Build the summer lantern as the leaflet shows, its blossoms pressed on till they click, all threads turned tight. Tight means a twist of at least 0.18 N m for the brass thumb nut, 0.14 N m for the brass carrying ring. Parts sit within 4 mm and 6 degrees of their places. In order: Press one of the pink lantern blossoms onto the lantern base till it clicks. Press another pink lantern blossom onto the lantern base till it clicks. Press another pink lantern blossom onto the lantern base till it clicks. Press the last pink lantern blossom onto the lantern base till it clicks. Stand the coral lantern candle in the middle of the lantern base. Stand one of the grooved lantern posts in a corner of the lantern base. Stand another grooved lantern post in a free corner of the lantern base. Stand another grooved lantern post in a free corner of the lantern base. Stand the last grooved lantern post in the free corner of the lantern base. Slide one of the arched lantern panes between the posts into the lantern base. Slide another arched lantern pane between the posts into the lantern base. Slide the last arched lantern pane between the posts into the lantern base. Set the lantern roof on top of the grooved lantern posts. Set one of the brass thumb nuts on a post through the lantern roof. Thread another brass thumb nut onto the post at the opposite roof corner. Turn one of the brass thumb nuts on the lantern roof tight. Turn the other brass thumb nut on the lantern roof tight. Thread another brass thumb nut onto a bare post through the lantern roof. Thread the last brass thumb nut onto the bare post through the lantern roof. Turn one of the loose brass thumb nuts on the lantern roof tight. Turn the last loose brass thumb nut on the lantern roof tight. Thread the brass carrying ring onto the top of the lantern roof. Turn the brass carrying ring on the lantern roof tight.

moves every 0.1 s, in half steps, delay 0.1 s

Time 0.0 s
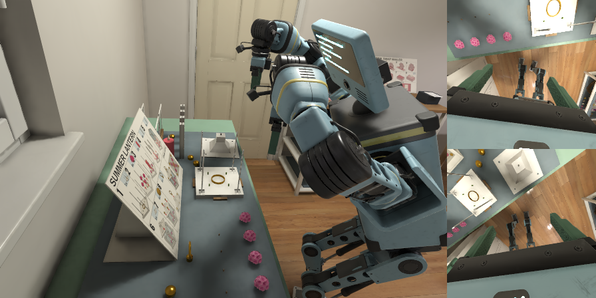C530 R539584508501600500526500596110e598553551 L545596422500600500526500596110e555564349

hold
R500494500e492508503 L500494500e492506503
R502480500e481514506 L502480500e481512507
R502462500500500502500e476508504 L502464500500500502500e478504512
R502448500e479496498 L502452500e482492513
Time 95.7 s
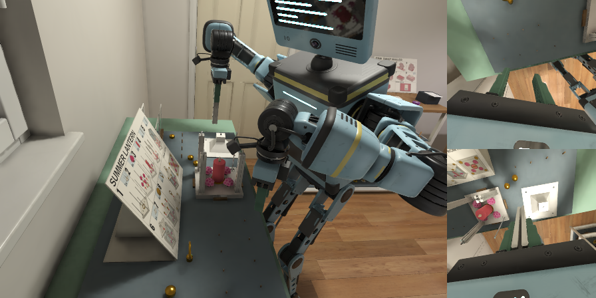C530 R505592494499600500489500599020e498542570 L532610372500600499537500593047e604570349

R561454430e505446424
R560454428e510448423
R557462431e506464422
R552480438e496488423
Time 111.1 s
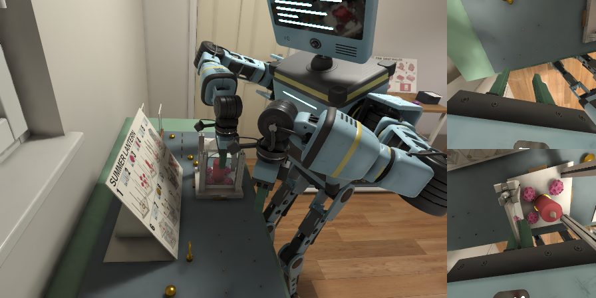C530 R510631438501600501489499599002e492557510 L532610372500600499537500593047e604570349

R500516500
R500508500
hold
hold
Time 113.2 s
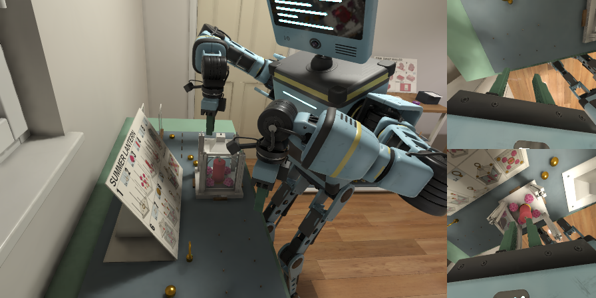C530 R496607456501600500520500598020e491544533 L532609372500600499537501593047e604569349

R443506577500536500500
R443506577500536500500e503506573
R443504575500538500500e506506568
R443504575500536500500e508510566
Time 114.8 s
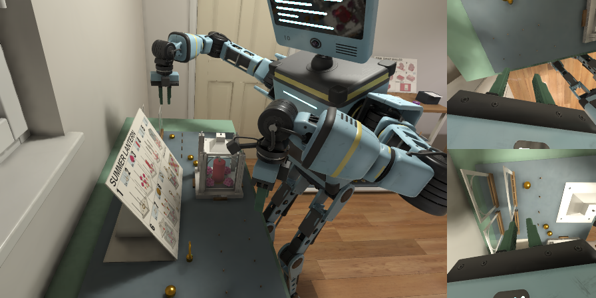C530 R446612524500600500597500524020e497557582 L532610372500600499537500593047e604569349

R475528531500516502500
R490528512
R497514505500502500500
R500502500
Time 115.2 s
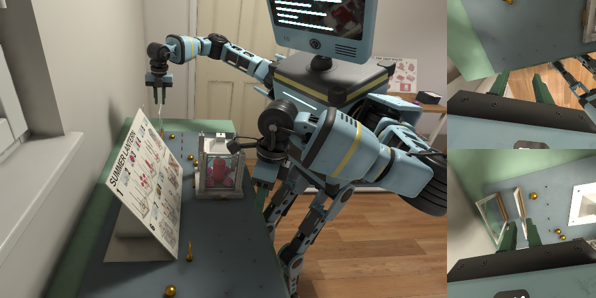C530 R440617532500600500599500511020e498559584 L532610372500600499537500593047e604570349

hold
hold
R499516496
R499532494
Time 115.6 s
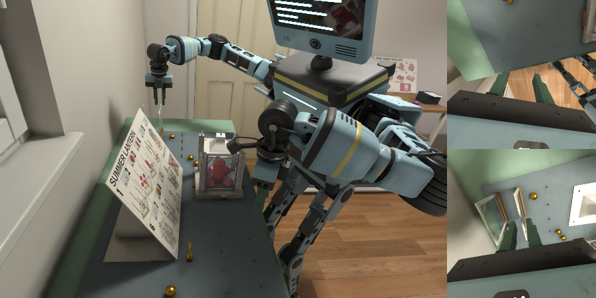C530 R440617532500600499599500510020e498559584 L532610372500600499537500593047e604570349

R502550498
R500560500
R500566500
R500562500
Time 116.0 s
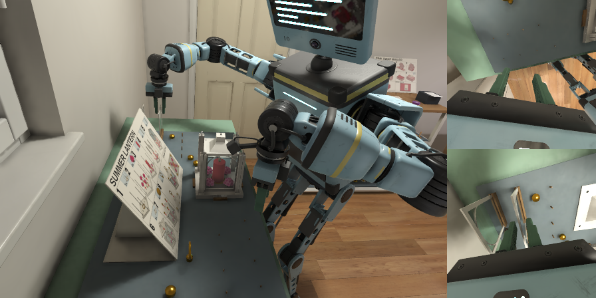C530 R440629532500600500599500510020e497563583 L532610372500600499537500593047e604570349

R500550500
R500536500
R500518500
hold
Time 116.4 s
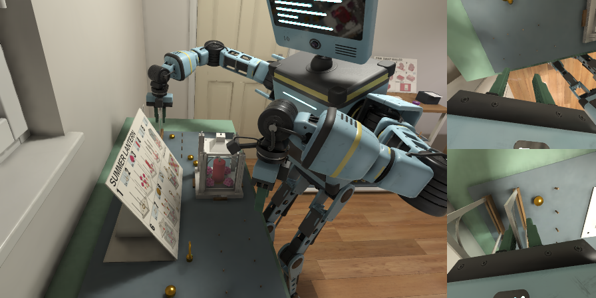C530 R440639532500600500599500510020e495567583 L532610372500600499537500593047e604570349

hold
R500500500500500500480
hold
hold
hold
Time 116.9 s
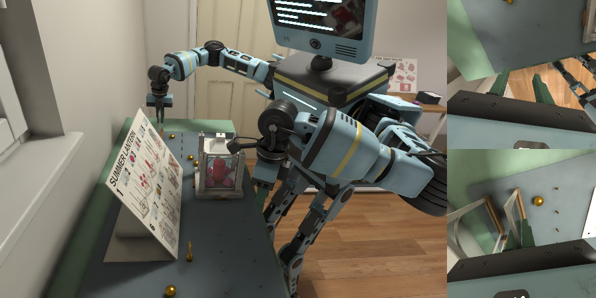C530 R440639532500600500599500510002e495567583 L532610372500600499537500593047e604570349

R500496500
R500480500
R500458498
R502430498
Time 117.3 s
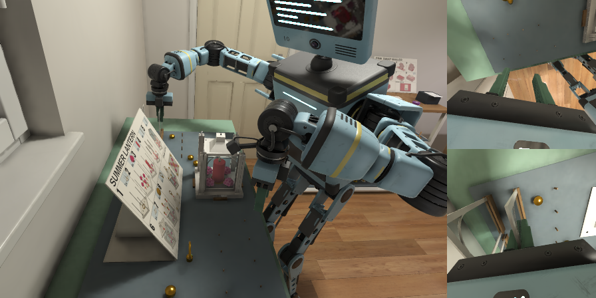C530 R440636532500600500599500511002e496567583 L532610372500600499537500593047e604570349

R506414491
R523418467
R540434440
R549448424
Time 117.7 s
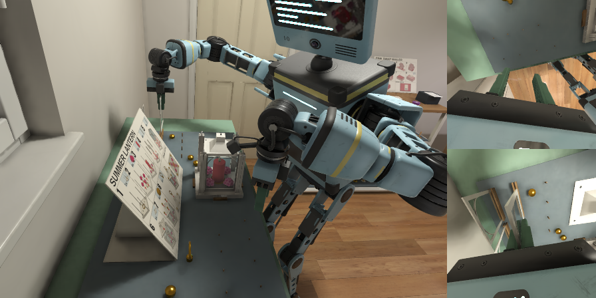C530 R443619527500600499599500510002e497562583 L532610372500600499537500593047e604570349

R552456419
R554460419
R554460419e490466457
R554460419e492464455
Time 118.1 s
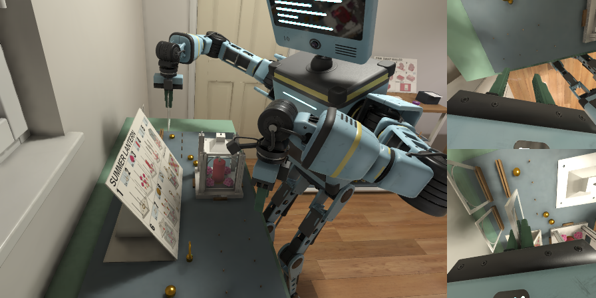C530 R455609509500600500599500510002e495556577 L532610372500600499537500593047e604570349

R554458419e493464450
R554458419e492468445
R554460419e496466442
R554458417
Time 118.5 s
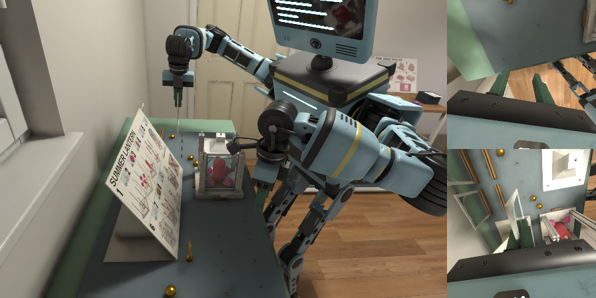C530 R467600491500600500599500510002e493548565 L532610372500600499537500593047e604570349

R554460419
R554456419
R554458419e508468430
R552460419e513466426
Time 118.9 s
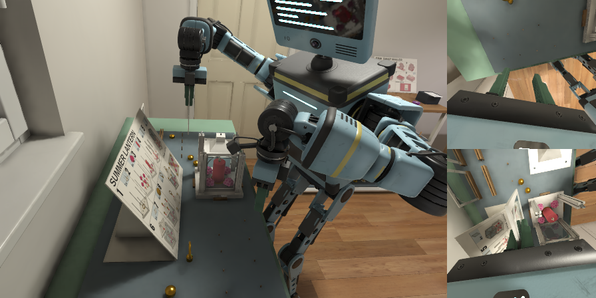C530 R479591473500600500599500510002e493541551 L532610372500600499537500593047e604570349

R552460419498498500500e517468426
R551474422e518476430
R545490433
R527514460
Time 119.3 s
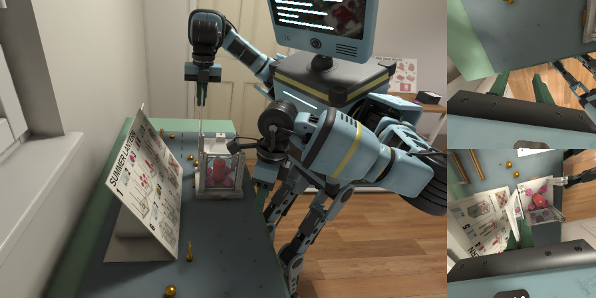C530 R490584456500600500599500511002e496534534 L532610372500600499537500593047e604569349

R508530486
R500526500
hold
hold
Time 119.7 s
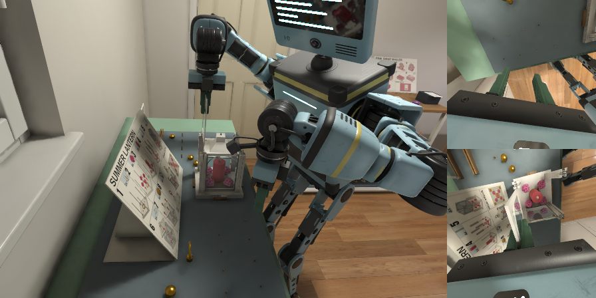C530 R493588452500600499599500511002e496535530 L532610372500600499537500593047e604569349

hold
R498510500
R496518501502502500500
R496522501
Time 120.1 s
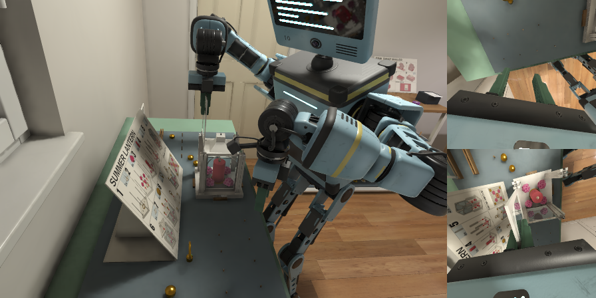C530 R492590452500600499599500511002e496535530 L532610372500600499537500593047e604569349

R498522498
R500520500
R500516500
R500514500
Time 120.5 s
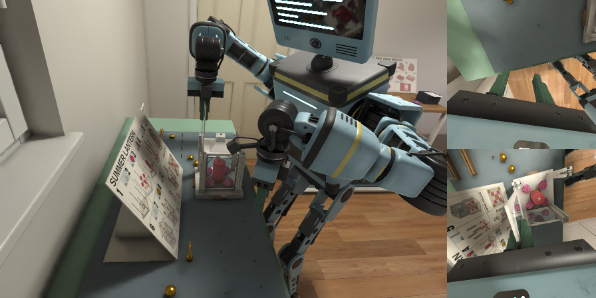C530 R492594452500600500599500510002e495537529 L532610372500600500537500593047e604569349

R500514500
hold
hold
hold
hold
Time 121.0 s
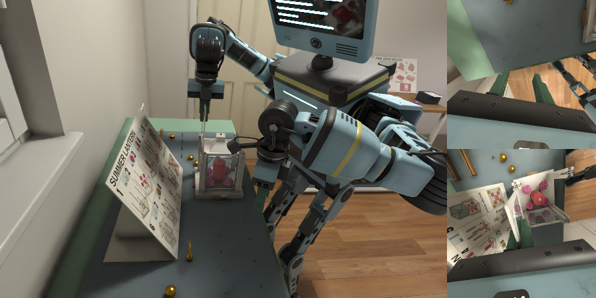C530 R492595452500600500599500510002e495538529 L532610372500600499537500593047e604569349

R500492498
R502476498
R502462498
R502464500
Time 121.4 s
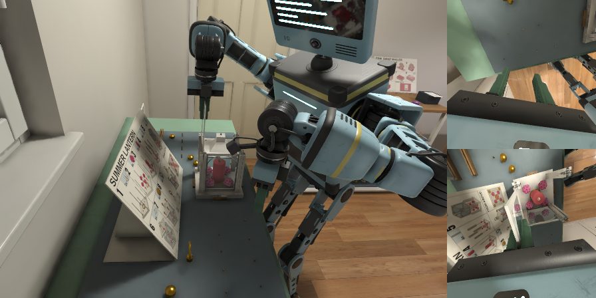C530 R492592452500600500599500510002e495537529 L532610372500600500537500593047e604570349

R500478500
hold
hold
R500500500
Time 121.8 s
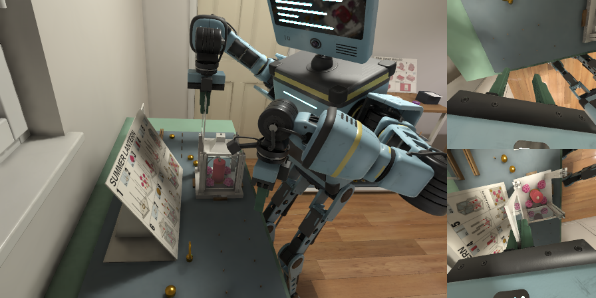C530 R492588452500600500599500510002e496536529 L532610372500600499537500593047e604569349

hold
R500508500
R500518500e498502502
R498524500500500498500e496506503
R500524500e496506503
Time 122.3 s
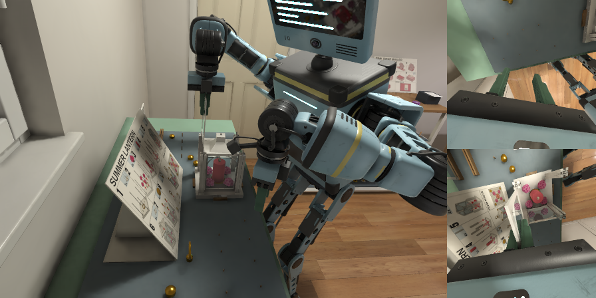C530 R492590452500600500599500510002e496536529 L532610372500600499537500593047e604569349

R500522500
R500514500
R500516500
R500514500
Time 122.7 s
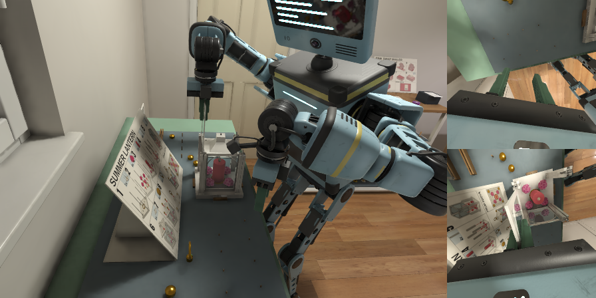C530 R492595452501600500599499510002e495537529 L532610372500600499537500593047e604569349

hold
R500502500
hold
hold
R500518500
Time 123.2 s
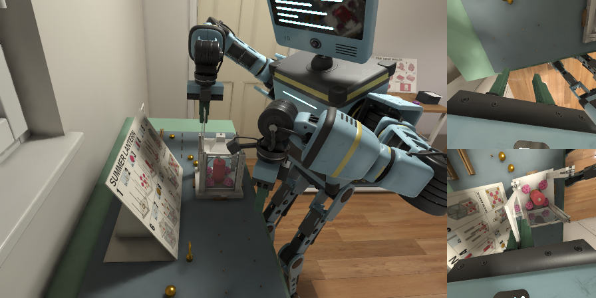C530 R492597452501600500599499510002e494538529 L532610372500600499537500593047e604569349

R500540500
R500562500
R500578500
R500588500
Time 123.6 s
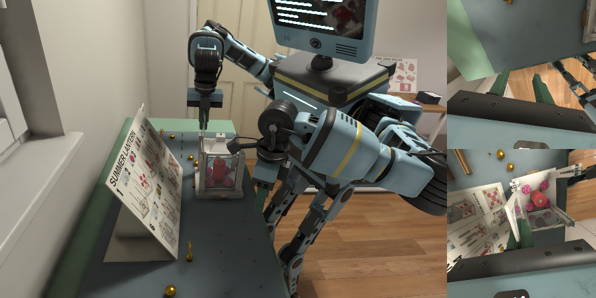C530 R492605452501600500599499510002e493542529 L532610372500600499537500593047e604569349

R500586500e486532492
R500584500e490530490
R502576500
R502560500
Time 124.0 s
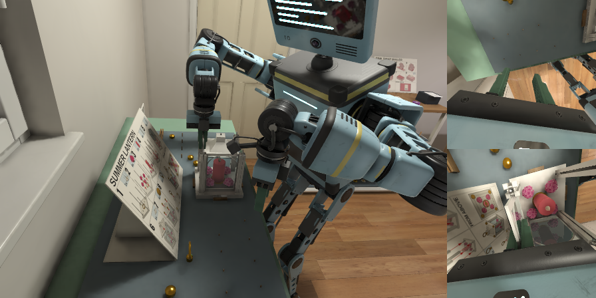C530 R492624452501600500599499510002e490549527 L532610372500600499537501593047e604569349

R500538500
R500524500
R500516500
R498508500
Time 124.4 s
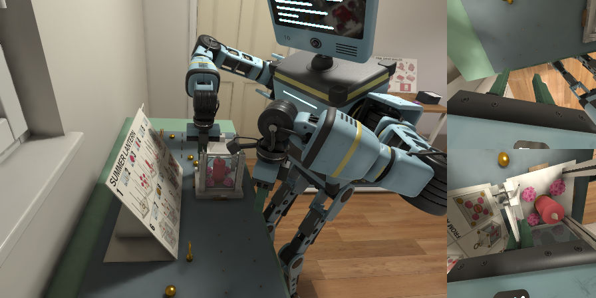C530 R492634452501600500599499510002e488554525 L532610372500600499537500593047e604569349

hold
hold
R500500500
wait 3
R500500500500500500518
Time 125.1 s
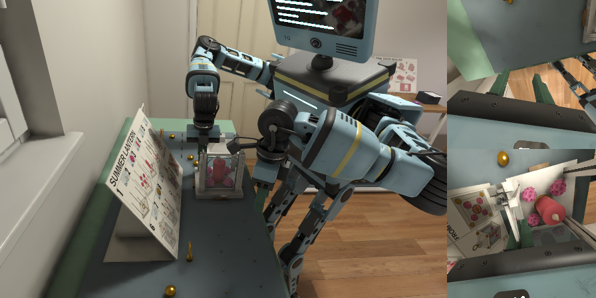C530 R492634452501600500599499510002e488555525 L532610372500600500537500593047e604569349

hold
hold
hold
R500494500
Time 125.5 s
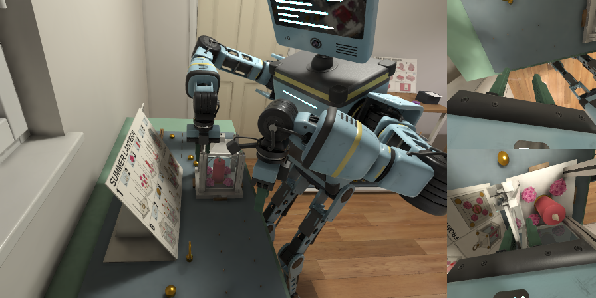C530 R492634452501600500599499511020e488555525 L532610372500600499537500593047e604569349

R500476500
R498454500
R500434500
R498418502
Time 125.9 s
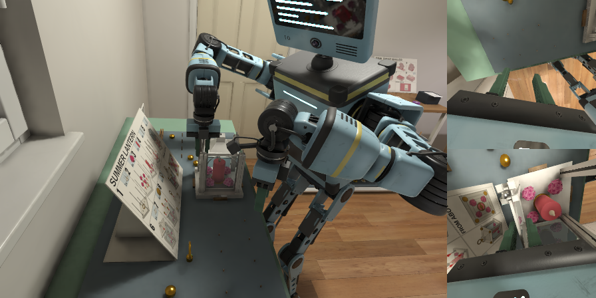C530 R492627452501600500599499510020e489552526 L532610372500600499537500593047e604569349

R495410505
R480418514e512464522
R453444531e504480536
R427472546e496500543
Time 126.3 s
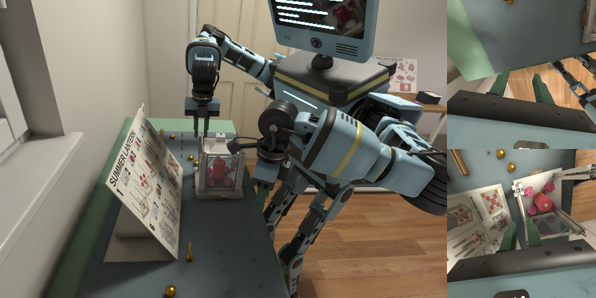C530 R489609454500600500599500511020e491545530 L532610372500600500537500593047e604569349

R414494554500500500500e490514547
R410502555e491516540
R410508555
R412510554
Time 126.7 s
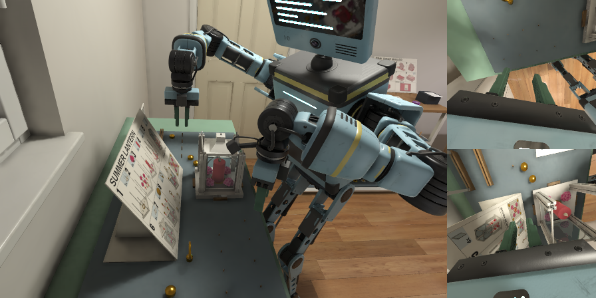C530 R470608466501600499599499511020e490546540 L532610372500600500537500593047e604569349

R412504554
R413508556
R410508555
R412508553
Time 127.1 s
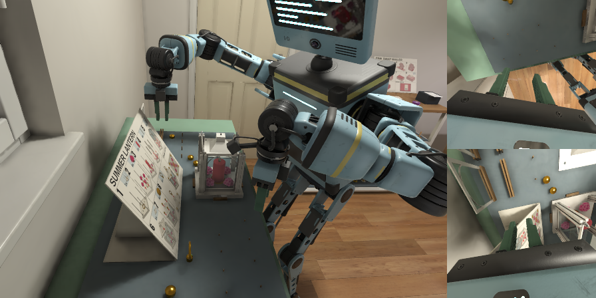C530 R451609478501600499599499511020e488551546 L532610372500600499537500593047e604570349

R412508554e495514497
R414510554
R418510551
R433520543502500502500
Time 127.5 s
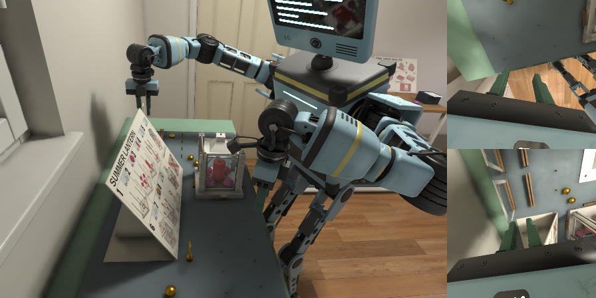C530 R432611490501600499599499511020e486555545 L532610372500600499537501593047e604569349

R458528524
R481530509
R494518503
hold
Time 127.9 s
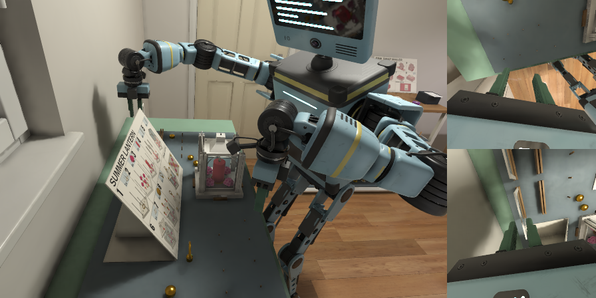C530 R424617495500600500599500511020e485561542 L532610372500600499537500593047e604569349

hold
hold
R500514498
R501532496
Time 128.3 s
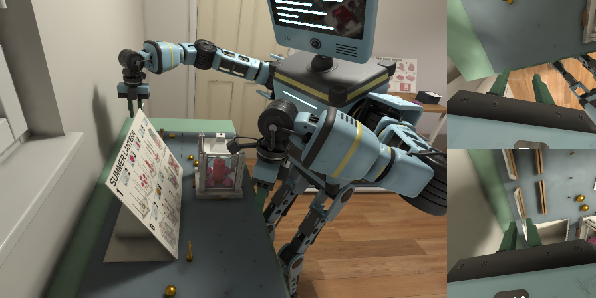C530 R424618495500600500599500511020e485561542 L532610372500600499537500593047e604569349

R502550498
R500560500
R498566500
R500562498
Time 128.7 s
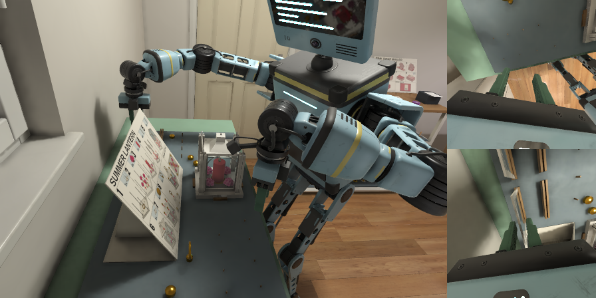C530 R424629495500600500599500511020e484565542 L532610372500600500537500593047e604569349

R500550498
R500536500
R500518500
hold
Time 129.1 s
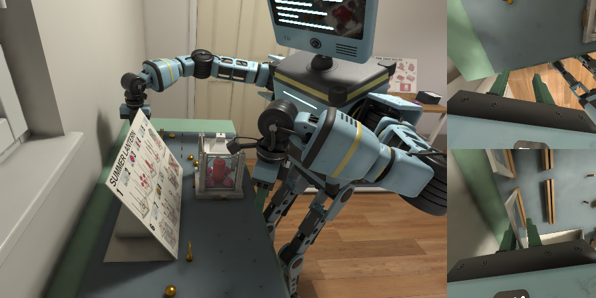C530 R424639495500600500599500511020e483571542 L532610372500600499537500593047e604569349

hold
R500500500500500500480
hold
hold
hold
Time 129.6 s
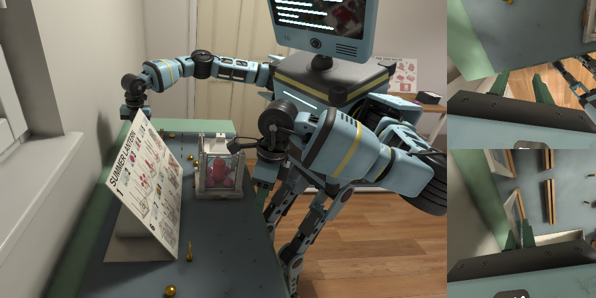C530 R424639495500600500599500511002e483571542 L532610372500600499537500593047e604569349

R500496500
R500478500
R500454500
R500428500e506460499
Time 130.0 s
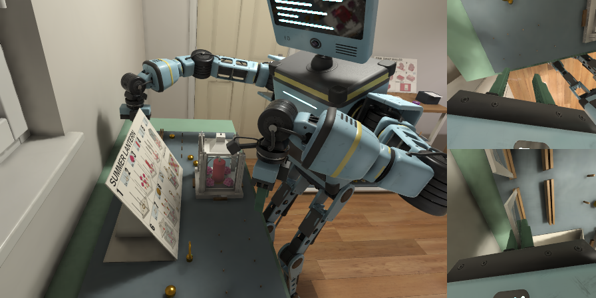C530 R424637495500600500599500511002e483570542 L532610372500600500537500593047e604569349

R502408502
R510396500
R522398498
R538400497
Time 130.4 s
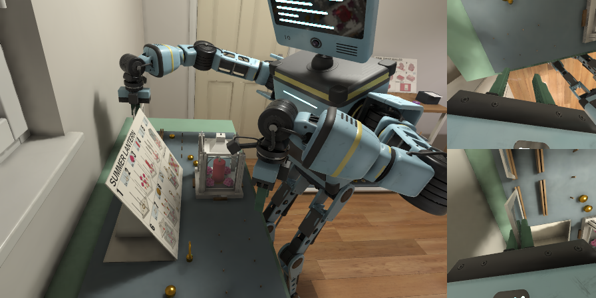C530 R425618495500600500599500511002e485561543 L532610372500600500537500593047e604569349

R555408498
R573424497
R587440497
R597458495e523464551
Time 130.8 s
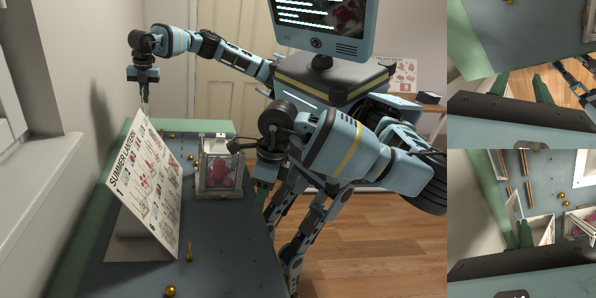C530 R439597494499600500599501511002e490548553 L532610372500600500537500593047e604569349

R603470494
R608480493
R608484489
R606486481
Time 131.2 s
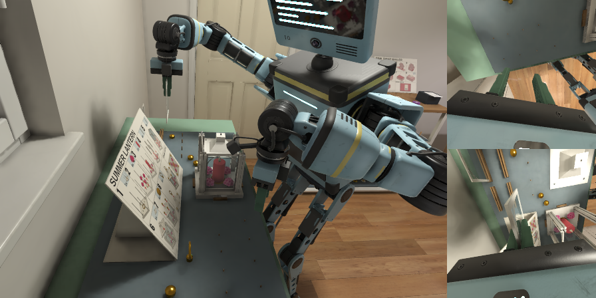C530 R461590492499600500599501511002e494543563 L532610372500600500537500593047e604569349

R605486473e515474503
R603486463
R600486456
R596486446
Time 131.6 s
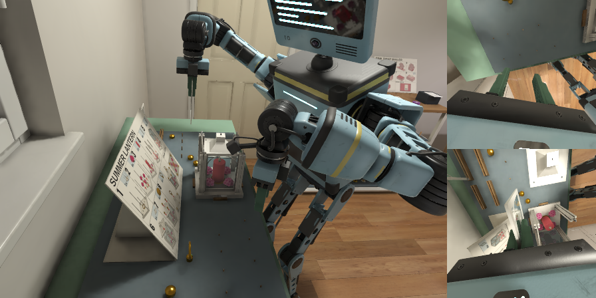C530 R484587486499600500599501510002e497537561 L532610372500600500537500593047e604569349

R591486441e511462449
R588486437
R586486434
R583486432
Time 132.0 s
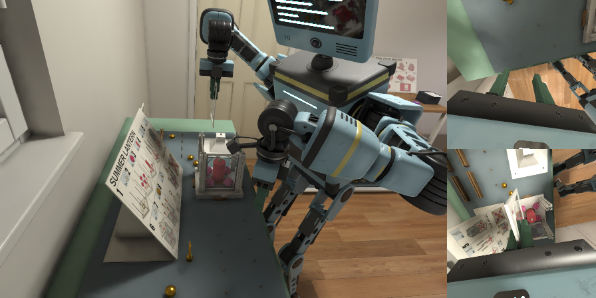C530 R502584475499600500599500510002e499531552 L532610372500600499537501593047e604569349

R583486432e523468425
R578498435e526472428
R569512445e521482435
R541526468e507496462
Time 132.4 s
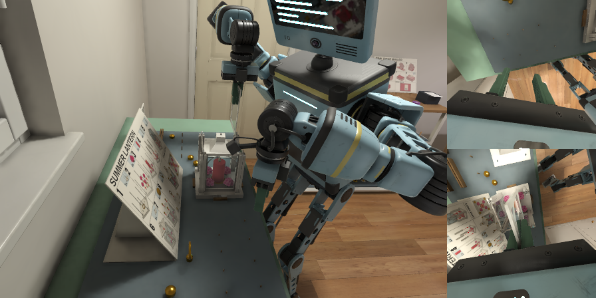C530 R522583459500600501599500510002e504524532 L532610372500600500537500593047e604569349

R512536490
R498528500
hold
hold
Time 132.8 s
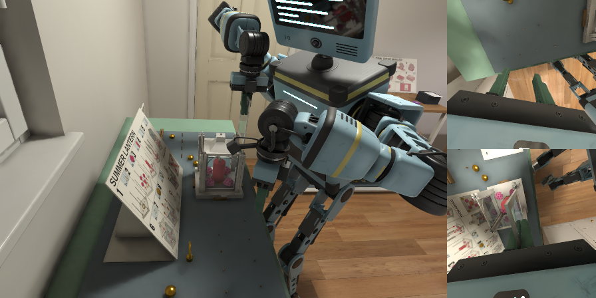C530 R525588456500600500599500510002e504525530 L532610372500600499537500593047e604569349

hold
R498508498
R496518499
R498522498
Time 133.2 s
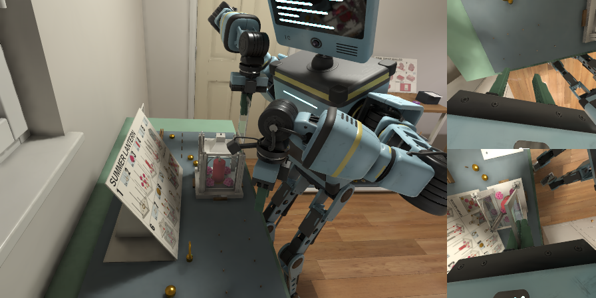C530 R525589456500600500599500511002e503525529 L532610372500600499537500593047e604569349

R500522498
R500520500
R500516500
R500512500
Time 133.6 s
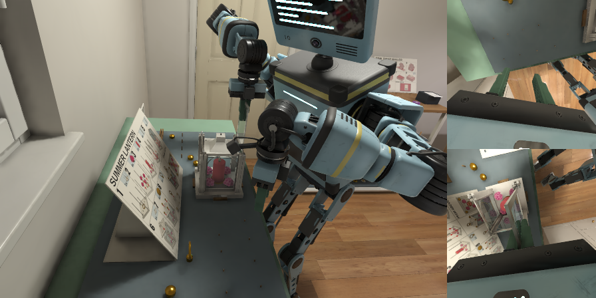C530 R525594456500600500599500511002e502527528 L532610372500600500537500593047e604569349

R500512500
hold
R500502500
hold
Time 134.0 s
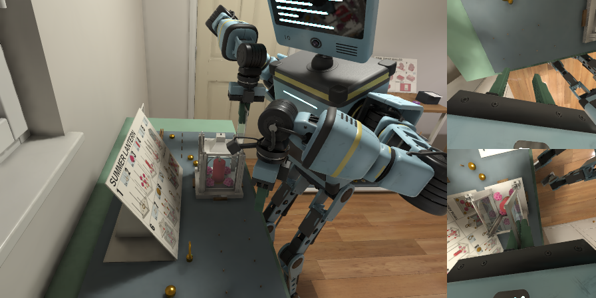C530 R524596455500600500599500511002e502528528 L532610372500600499537500593047e604569349

hold
R500520500
R500542500
R500564500500500498500e490518488
R500576500
